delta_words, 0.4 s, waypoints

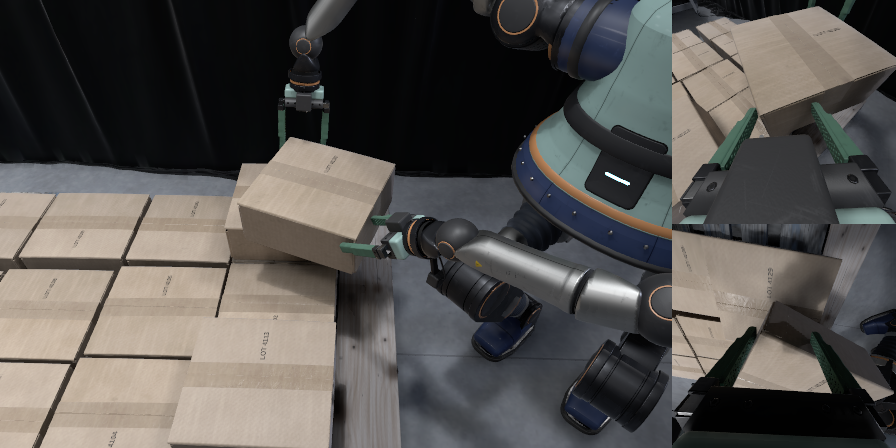R -79 671 946, -7 98 -20, 100 7 0, 80. L 46 680 677, -61 53 59, 67 -5 74, 80. Camera 1159, 0 69 72, 100 1 0

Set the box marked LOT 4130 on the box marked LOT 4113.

R right 5 up 5 near 15 tipnear 3 cw 1 tipright 1 L left 4 up 15 away 17 tipaway 2 tipleft 1
